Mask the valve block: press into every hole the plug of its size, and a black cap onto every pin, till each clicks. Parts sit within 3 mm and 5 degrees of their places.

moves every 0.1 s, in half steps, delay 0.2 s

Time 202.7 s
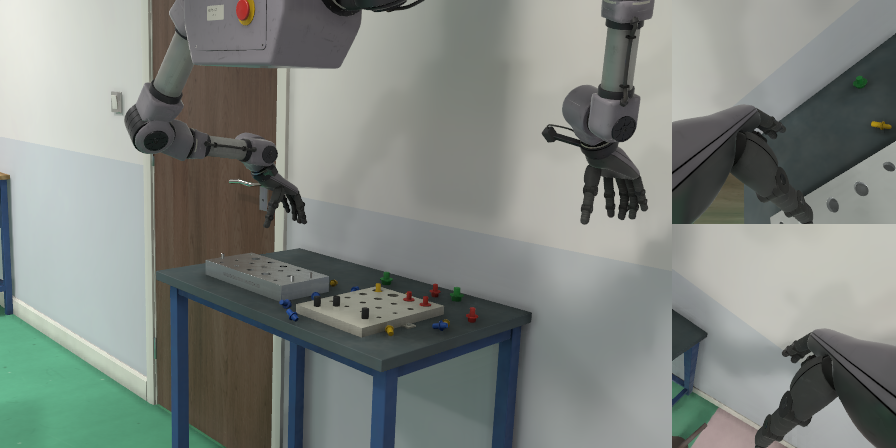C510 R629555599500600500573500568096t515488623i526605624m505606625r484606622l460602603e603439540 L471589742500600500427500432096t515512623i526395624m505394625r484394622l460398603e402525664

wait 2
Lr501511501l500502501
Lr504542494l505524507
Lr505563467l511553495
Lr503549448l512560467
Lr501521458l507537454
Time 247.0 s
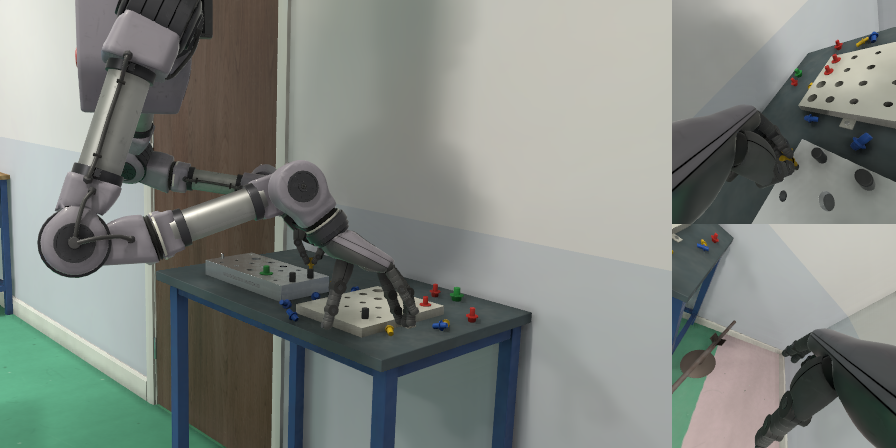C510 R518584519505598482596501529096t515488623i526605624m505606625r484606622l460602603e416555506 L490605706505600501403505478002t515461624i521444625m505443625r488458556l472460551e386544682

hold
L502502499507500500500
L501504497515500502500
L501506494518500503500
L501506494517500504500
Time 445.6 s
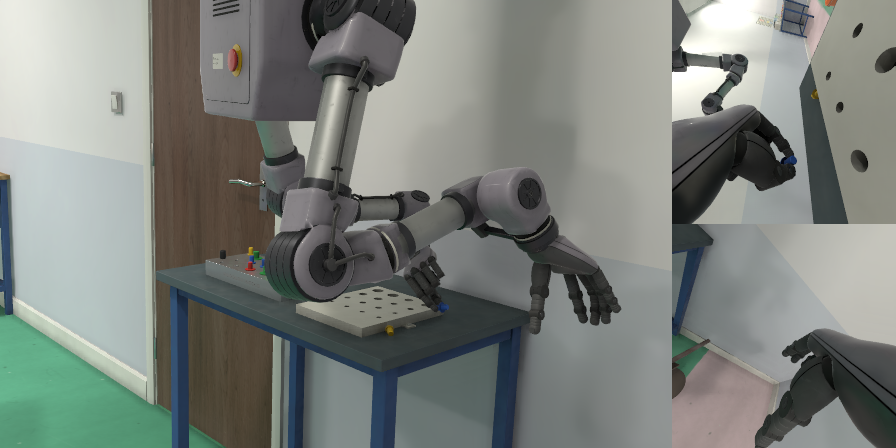C510 R592584525509598484584501554096t515488623i526605624m505606625r484606622l460602603e497555485 L560611635555571456542522588001t514466624i521444626m505456566r488458559l472461553e483557634

hold
hold
B500501500
B498507500
B495519500
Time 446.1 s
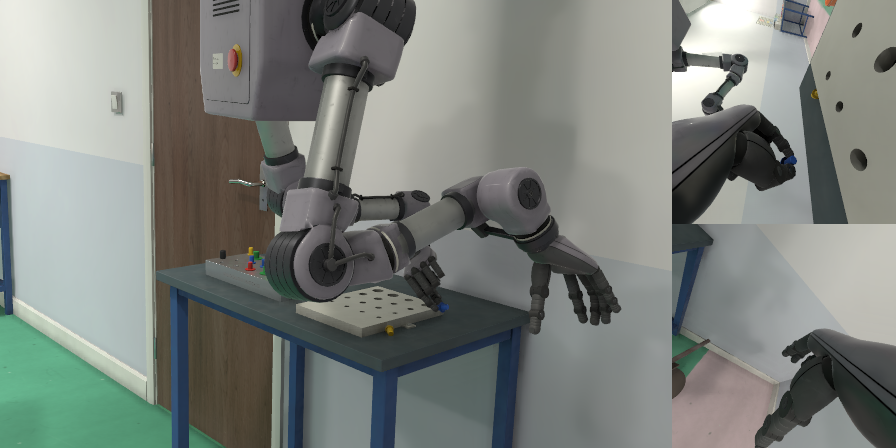C510 R592584525509598484584501554096t515488623i526605624m505606625r484606622l460602603e497555486 L560611635555571456542522588001t514466624i521444626m505456567r488458559l472461554e483557635

B491533500
B488545500
B485554500
B483560500
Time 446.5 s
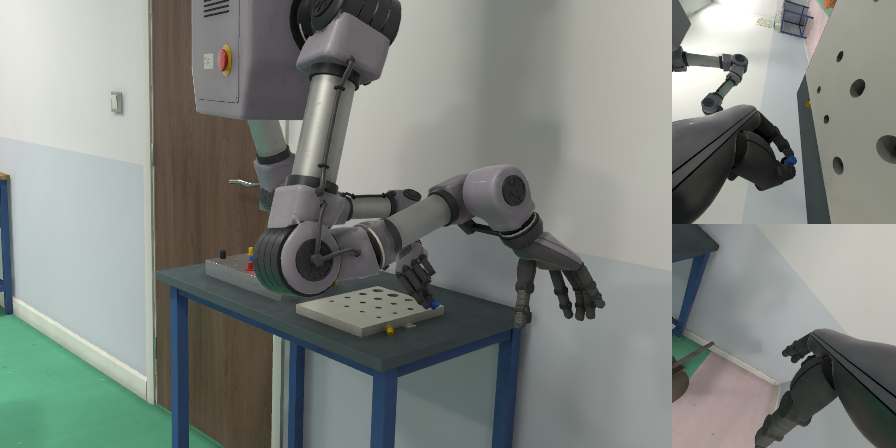C510 R584584534509598484584501554096t515488623i526605624m505606625r484606622l460602603e489555494 L552611644555571456542522588001t514466624i521444626m505456567r488458559l472461554e475557644

B482564500
B483561500
B485558500
B486553500
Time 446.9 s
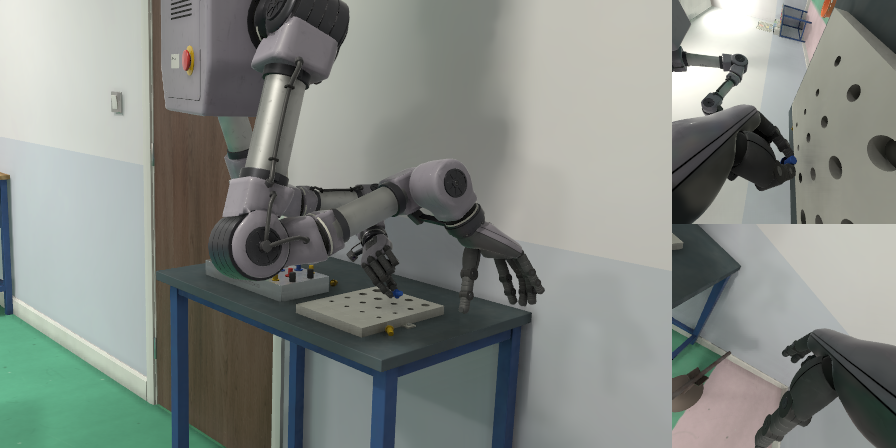C510 R566584554509598484584501554096t515488623i526605624m505606625r484606622l460602603e471555514 L533611664555571456542522588001t514466624i521444626m505456567r488458559l472461554e457557663

B489543500
B491531500
B495517500
hold
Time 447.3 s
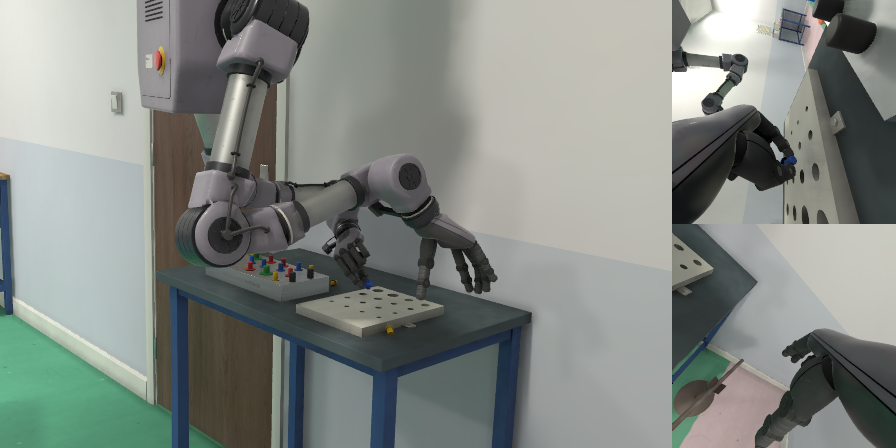C510 R552584569509598484584501554096t515488623i526605624m505606625r484606622l460602603e458555528 L519611679555571456542522588001t514466624i521444626m505456567r488458559l472461554e444557677

hold
hold
hold
hold
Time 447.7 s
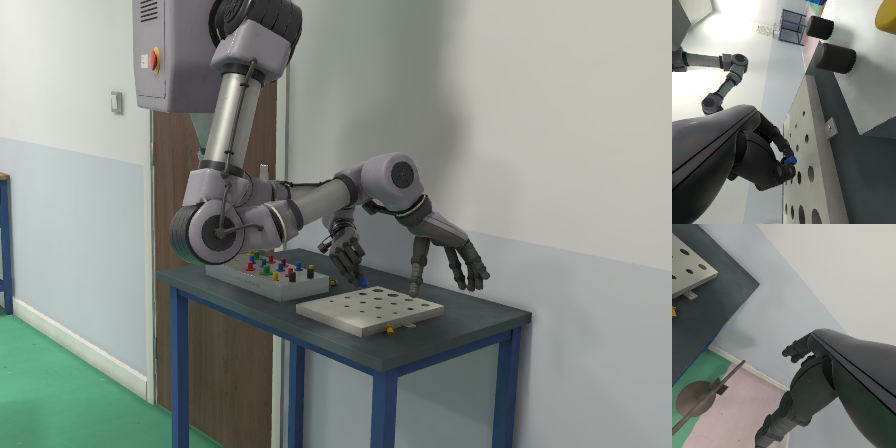C510 R552584568510598483584501554096t515488623i526605624m505606625r484606622l460602603e457555529 L520611678555571456542522588001t514466624i521444626m505456567r488458559l472461554e443557678

hold
hold
L492476503502494503500
L484452508505488508500
L465444515511474517500
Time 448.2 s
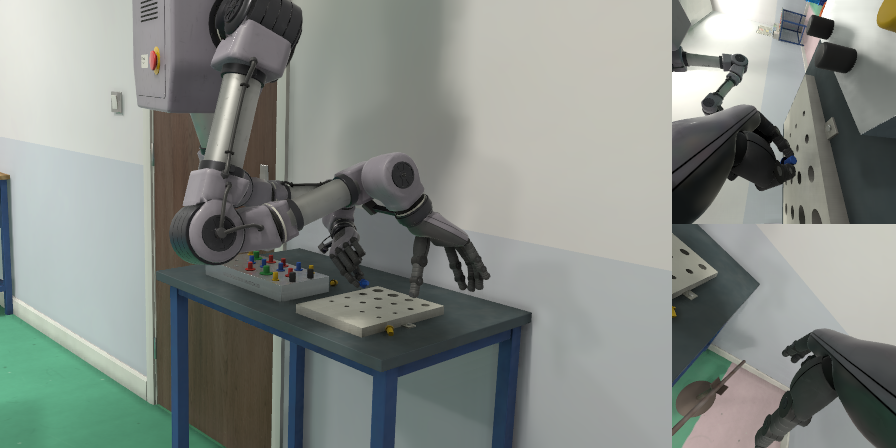C510 R552584569509598484584501554096t515488623i526605624m505606625r484606622l460602603e457555529 L519611679555571456541522588001t514466624i521444626m505456567r488458559l472461554e441558678

L452448521512462526500t501493498i499506498
L441462523512452533500t501492498i499507498m500499499r500500499l500500499
L437474528512448537500t501491497i499508497m500499498r500500498
L438488530509446540500t502490497i499510496m500499497l500500498
